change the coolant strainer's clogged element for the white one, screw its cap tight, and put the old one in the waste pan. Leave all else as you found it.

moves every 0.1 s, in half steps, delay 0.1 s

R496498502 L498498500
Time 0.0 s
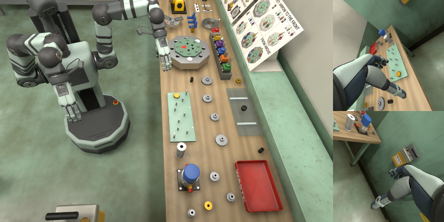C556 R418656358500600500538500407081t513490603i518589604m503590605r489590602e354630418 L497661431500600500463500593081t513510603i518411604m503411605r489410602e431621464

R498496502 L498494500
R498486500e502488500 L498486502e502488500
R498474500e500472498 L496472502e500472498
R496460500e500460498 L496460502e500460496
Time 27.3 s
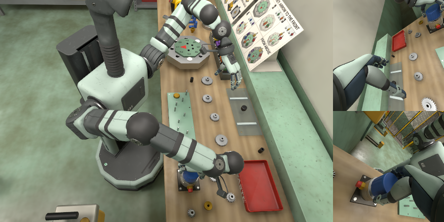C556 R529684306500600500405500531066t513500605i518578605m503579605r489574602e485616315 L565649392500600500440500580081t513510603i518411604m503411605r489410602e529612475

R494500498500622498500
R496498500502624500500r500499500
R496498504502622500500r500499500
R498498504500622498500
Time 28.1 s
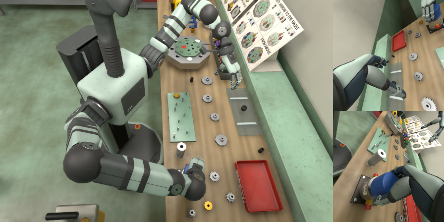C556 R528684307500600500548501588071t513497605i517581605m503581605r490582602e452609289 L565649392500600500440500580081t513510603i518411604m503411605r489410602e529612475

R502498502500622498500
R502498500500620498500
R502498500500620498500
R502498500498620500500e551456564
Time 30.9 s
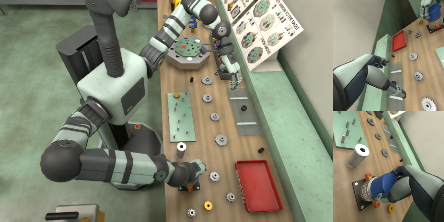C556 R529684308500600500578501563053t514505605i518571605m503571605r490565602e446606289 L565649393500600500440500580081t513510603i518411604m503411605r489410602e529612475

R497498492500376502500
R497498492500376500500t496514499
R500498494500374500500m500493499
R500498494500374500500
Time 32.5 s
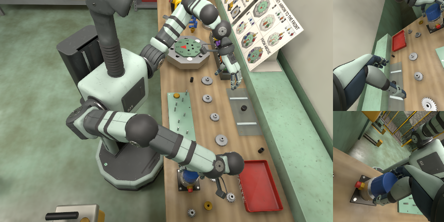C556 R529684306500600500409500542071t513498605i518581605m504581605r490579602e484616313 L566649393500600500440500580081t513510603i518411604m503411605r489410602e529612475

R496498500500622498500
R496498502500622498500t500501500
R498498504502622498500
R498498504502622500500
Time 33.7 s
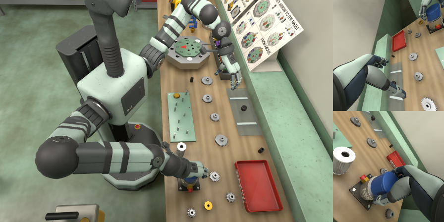C556 R529684307499600500600501505071t513498605i518581605m504581605r490581602e443602292 L565649392500600500440500580081t513510603i518411604m503411605r489410602e529612475

R504498500500618500500
R502498498500620500500e599480602
R500498498498622500500t500501500i500499500m500499500r500499500
R498500500498624500500t500504500i500496500m500495500r500496500
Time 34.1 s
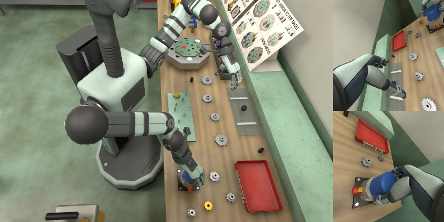C556 R529684306499600501577501436071t513498605i518581605m504581605r490581602e459595310 L565649392500600500440500580081t513510603i518411604m503411605r489410602e529612475

R498500500500622500500t500507500i500492500m500492500r500493500e590530601
R498500502500584498500t499509500i500490500m500495500
R498500502500536500500t500499500i500496500m500495500r500495500
R496500498500508500500t501500500i500501500m500498500r500495500
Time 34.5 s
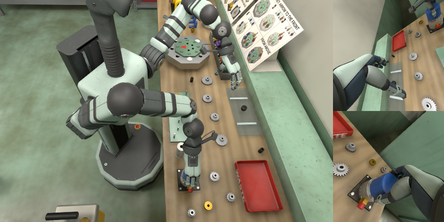C556 R530684306500600500498500400059t512503605i518574605m504575605r490575602e475599328 L566649393500600500440500580081t513510603i518411604m503411605r489410602e529612475

Rt502514500i500494500m500496500r500495500
Rt502533495i500484498m500492499
R500500500500474500500t504548487i499474496m500488498
R500500498500426500500t504544488i499477496
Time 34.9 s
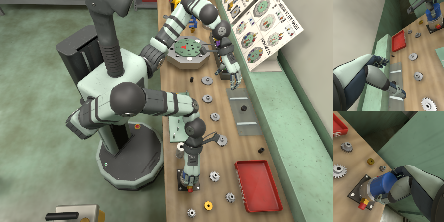C556 R529684306500600500495500400055t512504605i518571606m504572605r490570602e476600328 L565649392500600500440500580081t513510603i518411604m503411605r489410602e529612475

R498498496500390500500t504541489i499476496m500487498r500498500
R498500496502376500500t504535492i500480497m501489498r500496500
R498500498502376500500t502528495i500484498m501492499
R498500500500378500500t500520497i500489499m501494499
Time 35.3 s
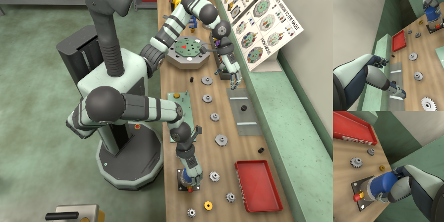C556 R529684307499600500558501418052t514506605i517571605m503571605r490568602e462594316 L565649393500600500440500580081t513510603i518411604m503411605r489410602e529612475

R498500500500380500500t498512499i500493500m500497500
R498500500502380498500t497509500i500494500
R496500500502380498500t497508500i500495500m500498500
R496500500500378498500t498512500i500493500m501497500
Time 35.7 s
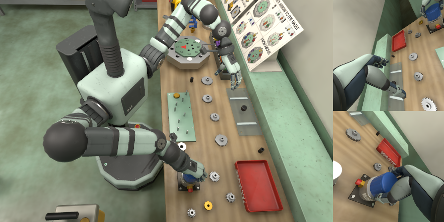C556 R529684307499600500600501490054t514505605i518571605m503571605r490566602e445600296 L565649392500600500440500580081t513510603i518411604m503411605r489410602e529612475

R496500498500374500500t499519498i500489499m501495499
R496500498500374500500t500528496i500483498m501491499
R496500498502374500500t500531494i499481497m500490498
R496500498502374500500t500529495r500499500
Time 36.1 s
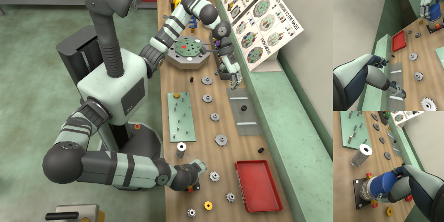C556 R529683307499600499571501570053t513506605i518571605m504572605r490566602e447607289 L565649392500600500440500580081t513510603i518411604m503411605r489410602e529612475

R496500498500374500500t500526496i499483498m500491499r500495499
R496498498500376498500t500523497i500486499r500496499
R496498496500374500500t499520497i500487499m501492499
R496498496500374500500t499519498i500488499m501493499r501498500
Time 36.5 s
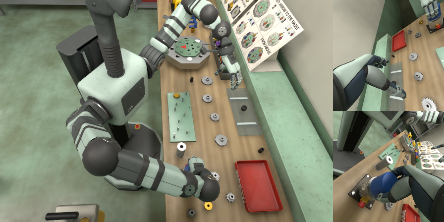C556 R529683307500600500489500599052t513507605i518571605m503572605r489565602e466611296 L566649392500600500440500580081t513510603i518411604m503411605r489410602e529612475

R498498496500376500500t500511499i500493499m501496499r500499500e580522576
R498498496500378500500t501502500i500499500m500499500
R498498496498396500500t501500500i499500500m499500500r500499500
R498498496498440500500t501499500i500501500r500501500
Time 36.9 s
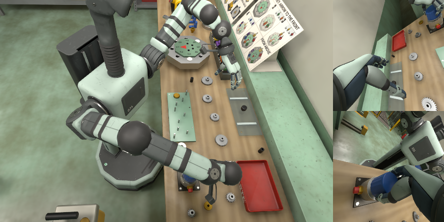C556 R529683306500600501415500553054t512506604i518572605m503573605r489566602e482615311 L566649393500600500440500580081t513510603i518411604m503411605r489410602e529612475

Rm500501500
Rt500499500i500501500r500502500
Rt501496500i500504500m501504500r500504500
Rt501492500i500507500m501508500r501511499
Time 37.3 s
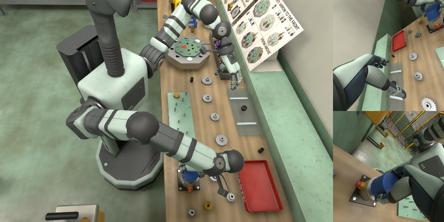C556 R529683306500600500404500529057t512504604i518574605m502574605r488568602e486615316 L565649392500600500440500580081t513510603i518411604m503411605r489410602e529612475

R496500502500528500500m501509500r501516499
R496500502500574500500t500496500i500504500m500505500r501511500
R494500500502610498500m500501500r500504500
R494500498502622498500m500499500
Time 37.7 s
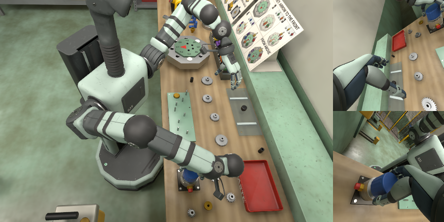C556 R529683306500600499414500551072t513497604i518580605m503583605r489582602e483615311 L566649393500600500440500580081t513510603i518411604m503411605r489410602e529612475

R496498502500624500500r500499500
R498498504500624500500m500499500
R498498504500622498500
R498498502500622498500
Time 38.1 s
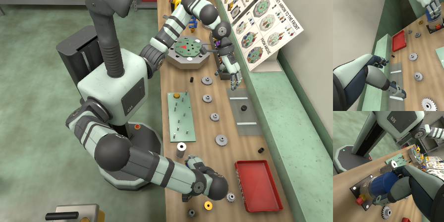C556 R528684306500600500475500597072t513497604i518581605m503582605r489582602e467612296 L565649392500600500440500580081t513510603i518411604m503411605r489410602e529612475

R500498502500622498500e406490457
R500498502502622498500
R500500500500622500500
R502498500500622500500
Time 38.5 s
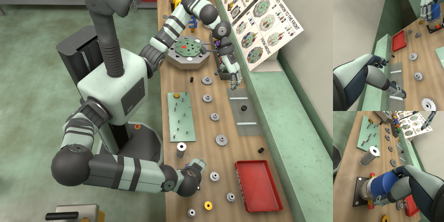C556 R528683307499600500568501573072t513497604i518581605m503581605r489582602e447608288 L565649392500600500440500580081t513510603i518411604m503411605r489410602e529612475

R502498500500622498500
R502498500498620498500
R502498500498618500500e553460562
R502498500500618500500
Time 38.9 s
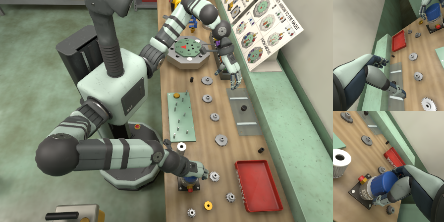C556 R529684307499600500600501494072t513497604i518581605m503581605r489582602e444601294 L565649392500600500440500580081t513510603i518411604m503411605r489410602e529612475

R502498500500618498500e592476593
R502498498498622498500
R500500498498624500500t500503500i500497500m500497500r500497500
R500500500500624500500t500506500i500493500m500494500r500493500
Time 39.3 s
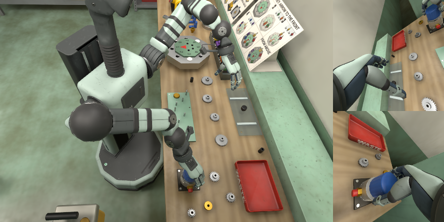C556 R529683306500600500561500421072t513497604i518581605m503581605r489582602e461595312 L565649392500600500440500580081t513510603i518411604m503411605r489410602e529612475

R498500502500606500500t500509500i500490500m500491500r500490500e577528588
R498500502500560500500t500511500i500489500m500490500r500489500
Rt500507500i500495500m500493500r500495500
Rt500498500i500499500m500495500r500495500
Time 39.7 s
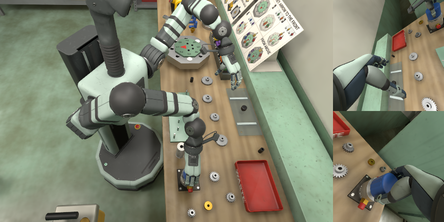C556 R530683306500600500495500400056t512504605i518572605m503573605r489572602e476599328 L566649393500600500440500580081t513510603i518411604m503411605r489410602e529612475

Rt501513500i499493500r500496500
R498500498500482500500t502532495i499483498m500493498
R496500500500436500500t504547486i499475495m500489497
R496500498500396500500t503546486i499475495m500488497
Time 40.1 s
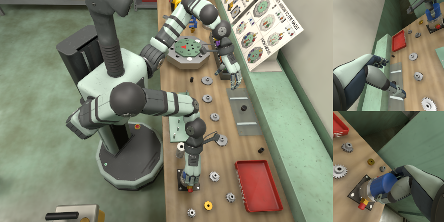C556 R530683306500600500499500400052t513505605i518570605m503570605r490566602e475599328 L566649393500600500440500580081t513510603i518411604m503411605r489410602e529612475

R494500498502378500500t503546485i499473494m501485497r500498500
R494500498502376500500r500493499
R496500498500378500500t500543486i500473494m501486497
R496500498500380500500t498537490i500477496m501488498r501495499
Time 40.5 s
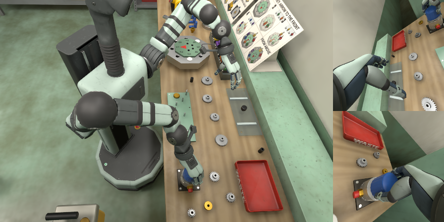C556 R529683307499600500571501430050t516507605i517570605m503571605r489565602e458594312 L565649393500600500440500580081t513510603i518411604m503411605r489410602e529612475

R496500498502382500500t497532493i500481497m501489498
R496500498502382500500t496526495i499484498m501491499r501497500e449558414
R496500498502378498500t495524496i499486498m501492499r500498500
R494500496502376498500t495522497
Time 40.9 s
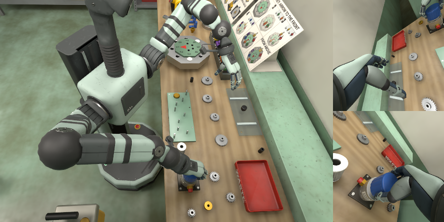C556 R529683307499600500600501507051t515507605i518570605m503571605r490564602e443602292 L565649392500600500440500580081t513510603i518411604m503411605r489410602e529612475

R496500496500374500500t496523497
R496500496500374500500t497530494i499481497m501490498r501496499
R496500494500376500500t499537491i499478496m500487498r501495499
R498500494500376500500t501543487i499474495m500486497r501494499
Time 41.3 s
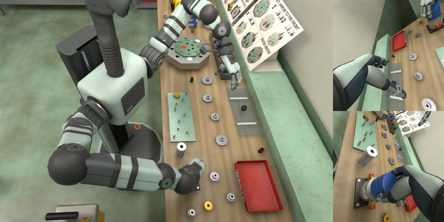C556 R528683307500600500557500582052t513506605i518570605m504571605r489565602e450609289 L565649393500600500440500580081t513510603i518411604m503411605r489410602e529612475

R498498494500374500500t502545486i499473494m500485497
R498498494500376500500t501544486
R498500496500374500500t501542488i498475495
R500498496500374500500t501538490i498477496m501486498r500495499
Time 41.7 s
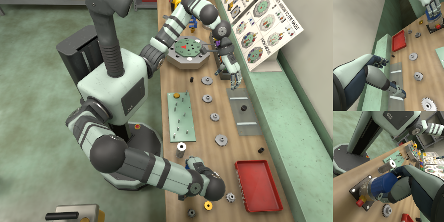C556 R528683307500600500472500596051t512507605i519570605m503571605r490565602e469612298 L566649392500600500440500580081t513510603i518411604m503411605r489410602e529612475

R500492498498374500500t501533493i498480497m501488498
R500488498498388500500t500529494i499483497m501490498r501496499e551504580
R498490498500430500500t500525496i499485498
Rt500523496i499486498m501491498r501497500
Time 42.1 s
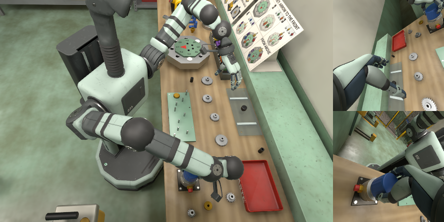C556 R528682306500600500408500540051t511507605i518570605m503571605r489565602e484615313 L566649392500600500440500580081t513510603i518411604m503411605r489410602e529612475

R496500498500496500500t500525496
Rt501529495i499484498m500491499
R498494500t502536492i499480497m500488498r500495499 L493500493t500498501i500502501m500502500r500502500
R498472502t503538491i499478496 L483508465500504500500t500495501i500505501m500506500r500506500e522498476
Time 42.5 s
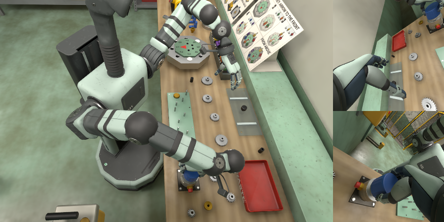C556 R528682306500600500404500529052t511506604i518570605m504571605r490566602e485615316 L565649392500600500440500580081t513510603i518411604m503411605r489410602e529612475

R496448500 L470516430500508500500t500492501i500508501m500509500r500509500e536494453
R490434497i498479496 L460524405500510500500t500490500i500510500m500510500r500510500e535482435
R475434492500508500500 L453526391500512498500t500489500i500510500m500510500r500510500e526470422
R440450483500526500500t503536492i498480497 L451526390500512498500t500488501i500506501m500503500r500506500e521466414
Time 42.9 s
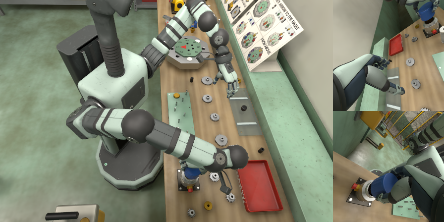C556 R528673306500600500404500529051t511506604i519569605m503571605r489565602e482611316 L560652380500600500444500583070t513502605i518420605m503419605r490419602e534610467

R406472476500542500500 L453526389500512500500t500499500i500501500r500501500
R387486471500550500500t503534493i499481497m501489498 L453526389500514500500t500499500i500501500m500502500r500502500
R385492471502550500500 L453528389500514500500t500489499i500505500m500505500
R387492471502550500500 L453528389498512500500t501472496i500514499m500509499
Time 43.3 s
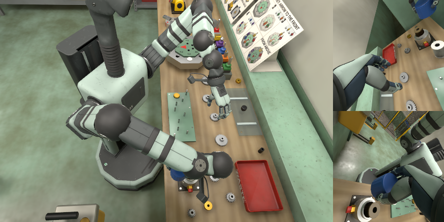C556 R512666302500600499415500553051t512506604i518569605m503571605r489565602e467599312 L550658357500600501452499588059t513495605i518425606m503423605r490424602e537603447

R391492473500548500500t503533493i499482497m500490498r501496500 L453528391498512500500t500502500i500500499m500501500
R402494476500544500500 L455526393498512498500
R418494481500536500500 L455528391498512498500i500492500
R453496490500520502500 L455528391500512500500
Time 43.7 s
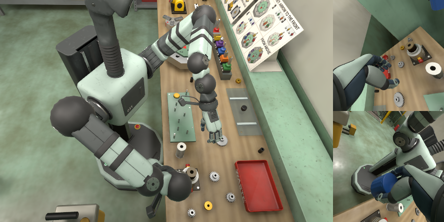C556 R489665296501600500438500579051t512506604i518569605m503571605r489565602e447590310 L540665334500600500460500592047t513487605i518429605m503427605r490426602e536600424

L458528397500512500500
L465524411498512500500
L472518430498510500500
Rt501532494 L483508461
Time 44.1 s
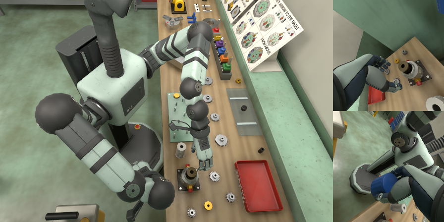C556 R483664294500600500446500584051t513506604i518569605m503571605r489565602e443589311 L531671312500600501468499595056t513495605i518426605m503426605r490426602e531603403

L491502487
hold
hold
hold
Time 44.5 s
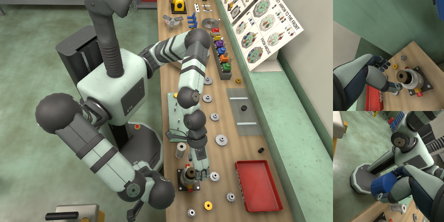C556 R483664294500600500445500584051t513506604i518569605m503571605r489565602e443589311 L528672306500600500471500596056t513495605i518426605m503426605r490426602e529605398

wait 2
L498498502
L500498504
R500496506 L502498506
hold
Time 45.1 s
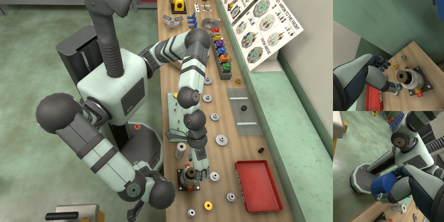C556 R483664294500600500445500584051t513506604i518569605m503570605r489565602e443589311 L528672306500600500470500596056t513495605i518426605m503426605r490426602e529605398

hold
L498498504
hold
L496508502i500501500r500501500
L494532500t500495500i500504500m500502500
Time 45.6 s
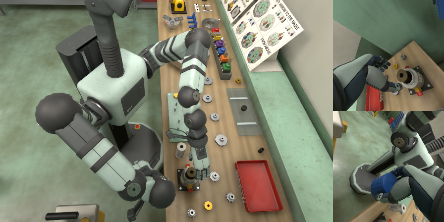C556 R484664295500600500445500584051t513506604i518569605m503570605r489565602e443589311 L528672307500600500470500596056t513495605i518426605m503426605r490426602e529605398

L492552499t500500499i500501500m500501500
L494552500500500498500t500497500i500502500m500501500r500501500e515528483
L496544502t500487499i500508500m500505500r500506500
L498536502t500497500i500503500m500502500r500502500
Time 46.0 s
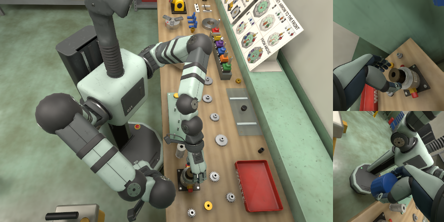C556 R484664295500600500445500584051t513506604i518569605m503570605r489565602e443589311 L527682306501600500471500596052t513493604i518428605m503427605r490427602e531608395

L500528502t500496500i500505500m500505500r500505500
Lt500498500i500505500m500507500r500506500
Li500505500m500510500r500509500
Lt500496500i500505500m500505500r500505500
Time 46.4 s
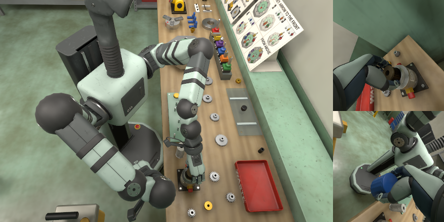C556 R484664295500600500445500584051t513506604i518569605m503570605r489565602e443589311 L527687306501600500471500596038t513486604i518436605m503434605r490434602e533611394

Rt500533494 Lt500497500i500505500m500505500r500505500
Lt500492499i500505499m500502499r500505500
Lt502475493i500514497m500507498
Rt501534493i499481497m501490498r501495499 L498486504t504461484i499521493m500511496
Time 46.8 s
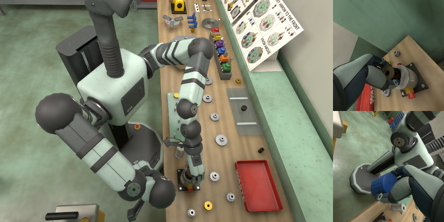C556 R484664295500600500445500584051t512506604i518569605m503571605r489565602e443589311 L527687306501600500471500596033t513485604i518439605m503439605r490440602e533611394

Rt502537491i499480496m501489498 L498456504t505460482i499524492m500512496
Rt502538491i499479496m501488498 L498424504t505461482i499526491m501515495r500502500
L502402504t505464484i499525492r500503500
L523408506500496500500t504467487i498522493m501513496
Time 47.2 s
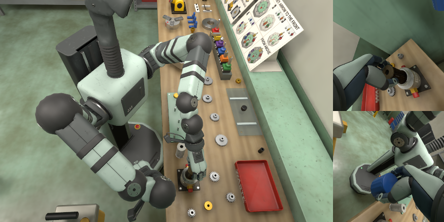C556 R484664295500600500445500584051t512506604i518569605m503570605r490565602e443589311 L527676306501600500471500596029t513480604i519439605m503439605r490443602e531607396

L567446513500490502500t503473491i497518495m501510497
Rt502537491m501489498 L610486521500482502500t502480494i498514496m501508498
R502500502 L630512524500480500500t501486497i499511498m501506499
L634520523500478500500t501490498i500508499m501505499
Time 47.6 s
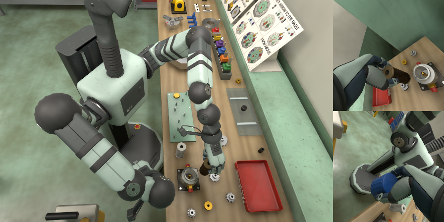C556 R484664295500600500445500584051t512506604i518569605m504571605r490565602e443589311 L543667308500600500462500593030t513482604i517438605m503439605r490445602e530604400

Rt502535492i498480496 L630522524500478500500t500491498
L630522524498478500500t501489498
Rt502534493i498481497 L630524524500480498500t501483496i499511497m500506498
L624530522500480498500t502476493i499515496m500508497
